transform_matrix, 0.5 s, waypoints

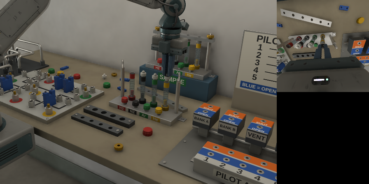R 523 -399 1014, 0 0 -100, 0 -100 0, 9. Base. Camera -357 -849 1369, 77 49 -40, 55 -83 3
matrix: 1.000 -0.001 0.000 0.523 -0.001 -1.000 0.000 -0.399 0.000 0.000 -1.000 1.014; gripper: 0.009
base: 0.000 0.000 0.000

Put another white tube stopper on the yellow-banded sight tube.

matrix: 1.000 0.000 0.000 0.524 0.000 -1.000 0.000 -0.398 0.000 0.000 -1.000 0.993; gripper: 0.000
